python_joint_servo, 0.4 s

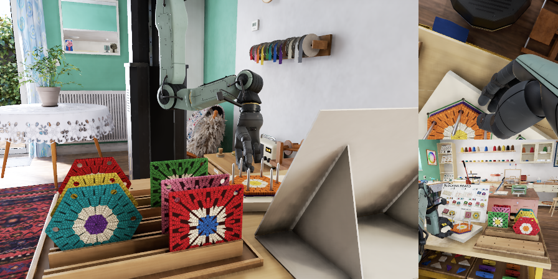R joints -23 -7 113 -15 -92 -134, 493 54 63, 77 -36 -53, -48 23 -85, 12, tips 19 41 148, 31 72 150, 8 71 150, -13 49 79. Torso joints 701. Camera 1164 -453 304, -85 48 -20, 49 87 2
arm.servo_j([-0.397, -0.114, 1.977, -0.269, -1.609, -2.343])
arm.gripper.move(0.012)
arm.move_thumb(0.019, 0.041, 0.148)
arm.move_index(0.031, 0.072, 0.150)
arm.move_middle(0.008, 0.071, 0.150)
arm.move_ring(-0.013, 0.049, 0.079)
torso.move(0.701)

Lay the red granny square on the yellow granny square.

arm.servo_j([-0.393, -0.105, 2.024, -0.269, -1.659, -2.355])
arm.gripper.move(0.017)
arm.move_thumb(0.019, 0.038, 0.148)
arm.move_index(0.031, 0.075, 0.150)
arm.move_middle(0.008, 0.074, 0.150)
